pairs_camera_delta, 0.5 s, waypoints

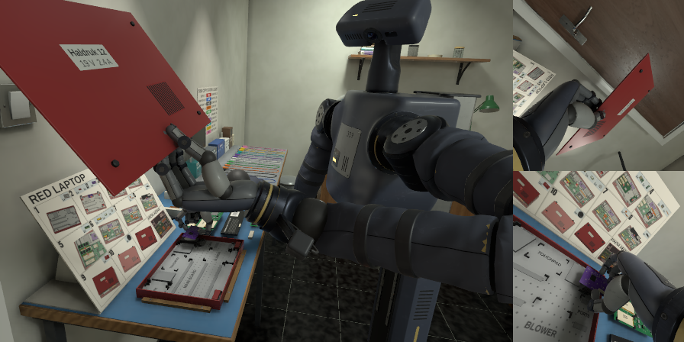R -196 191 974, -20 93 31, -97 -24 9, 22, tips 17 21 107, 17 71 108, 6 45 63, -10 43 56, -22 42 51. L -110 -43 398, -47 -87 -17, 88 -46 -8, 0, tips 15 -41 124, 21 -53 125, 4 -50 125, -12 -46 117, -28 -53 108. Base. Camera 522, 4 -96 -29

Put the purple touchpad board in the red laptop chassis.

R: position x=-28 y=+36 z=-87 rotation rx=-0.1 ry=-1.5 rz=+2.4 grip=-15 thumb thumb_x=-1 thumb_y=+4 thumb_z=-2 index index_x=+1 index_y=-6 index_z=-2 middle middle_x=+0 middle_y=+0 middle_z=+0 ring ring_x=+0 ring_y=+0 ring_z=+0 little little_x=+0 little_y=+0 little_z=+1 | L: position x=+0 y=+0 z=+0 rotation rx=+0.0 ry=-0.6 rz=+0.1 thumb thumb_x=-1 thumb_y=-40 thumb_z=-25 index index_x=-2 index_y=+22 index_z=-11 middle middle_x=+1 middle_y=+11 middle_z=-6 ring ring_x=+1 ring_y=+3 ring_z=-2 | base forward=+0 left=+0 turn_left=+0.0
